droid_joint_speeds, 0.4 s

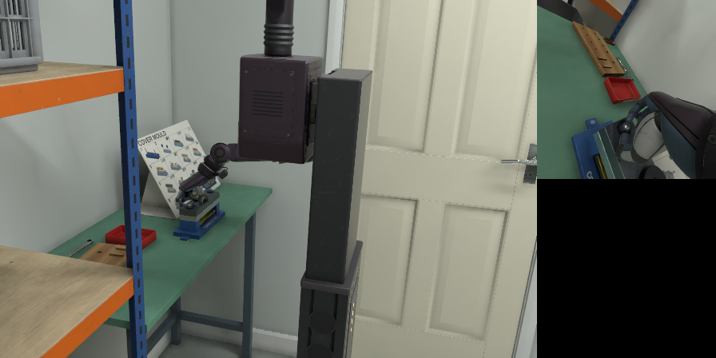R joints -11 47 -4 103 62 -49 -28, 393 -285 90, 3 3 -100, 84 54 4, 9, tips 11 24 90, 15 53 91, 6 38 53, -8 34 48, -18 35 43. Torso joints 811. Base. Camera -247 1107 663, 25 -92 -30, -96 -28 4

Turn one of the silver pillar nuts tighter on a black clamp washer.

[0.05, 0.02, -0.03, 0.04, -0.09, -0.13, 0.12, 0.87, 0.004, 0.001, 0.000, -0.001, -0.003, -0.001, 0.000, -0.003, 0.013, 0.000, 0.001, 0.007, 0.000, -0.003, 0.007, 0.000, 0.000, 0.000, 0.000]
